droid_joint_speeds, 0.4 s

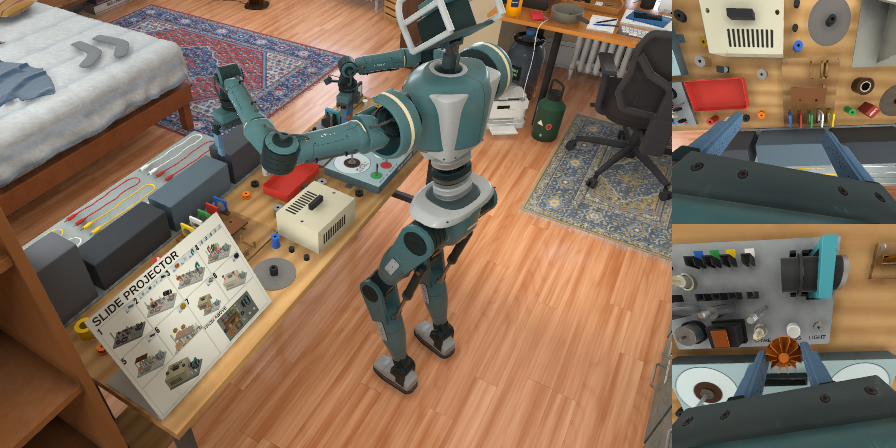R joints 75 23 -86 80 -103 86 31, 514 -91 94, 0 0 -100, 44 -90 0, 45. L joints 129 81 -114 98 98 -103 16, 391 467 301, 0 0 -100, 1 100 0, 110. Torso joints 447. Base. Camera -797 1195 1201, 55 -51 -67, -69 -73 -1

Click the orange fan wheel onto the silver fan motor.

[-0.02, -0.56, -0.02, -0.24, -0.07, 0.03, 0.57, 0.68, 0.00, 0.00, 0.00, 0.00, 0.00, 0.00, 0.00, 0.00, 0.000, 0.000, 0.000, 0.000]
